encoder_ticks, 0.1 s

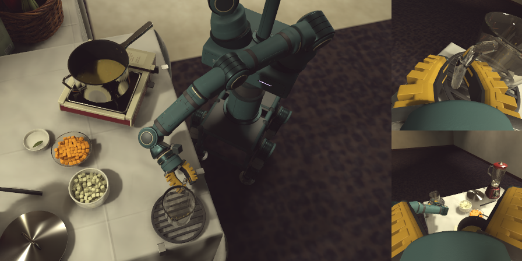R joints 55 -30 -11 112 72 88 71, 278 -414 1462, 91 40 -7, 40 -90 15, 87. L joints -29 92 -13 44 103 -89 134, 701 31 933, 35 90 -27, 94 -34 10, 23. Torso joints 150. Camera 1159 240 2091, -48 -21 -85, -47 88 5
2677,1705,1921,3320,2871,3053,2853,87,1722,3098,1898,2549,3219,1037,3568,23,150

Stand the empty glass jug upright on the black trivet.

2677,1705,1921,3320,2871,3053,2853,87,1722,3098,1898,2549,3219,1037,3568,21,150
